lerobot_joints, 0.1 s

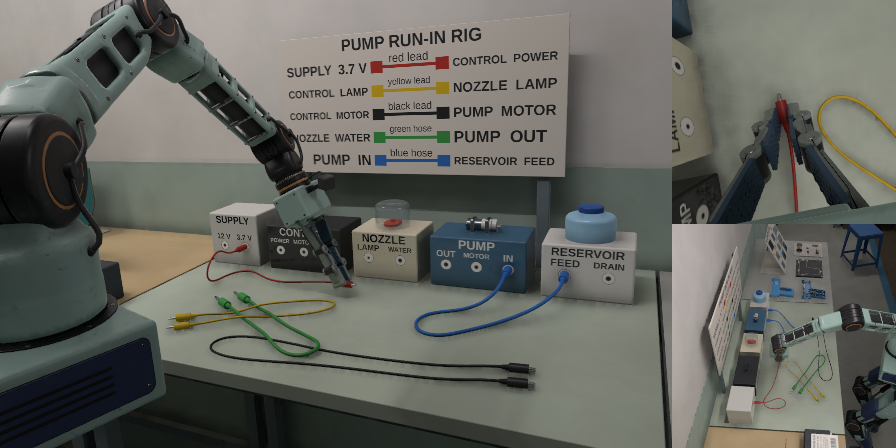R joints -40 61 -24 74 -6 52 103, 615 148 41, 13 -42 -90, -95 -31 0, 12. Torso joints 368. Base. Camera -161 -600 416, 70 67 -25, 68 -73 -6
{"j1.pos": -39.7, "j2.pos": 61.0, "j3.pos": -24.0, "j4.pos": 73.6, "j5.pos": -6.1, "j6.pos": 52.0, "j7.pos": 102.6, "grip.pos": 8, "t1.pos": 368.1, "forward.pos": 0.0, "left.pos": 0.0, "turn_left.pos": 0.0}

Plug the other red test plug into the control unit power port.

{"j1.pos": -42.3, "j2.pos": 54.5, "j3.pos": -23.3, "j4.pos": 79.7, "j5.pos": -9.3, "j6.pos": 49.1, "j7.pos": 96.6, "grip.pos": 0, "t1.pos": 368.1, "forward.pos": 0.1, "left.pos": 0.1, "turn_left.pos": 0.0}
